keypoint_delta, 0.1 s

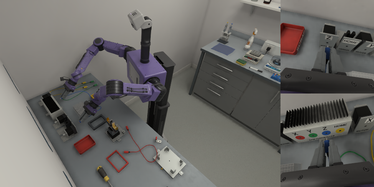R -601 998 991, -55 67 -50, -67 0 74, 13. L -392 996 756, -60 58 -55, -67 0 74, 13. Base. Camera 1933, 2 69 72, 100 -3 0

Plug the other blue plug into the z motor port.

R493532493490500509508500489 L493534492508500491490500511 B500500500
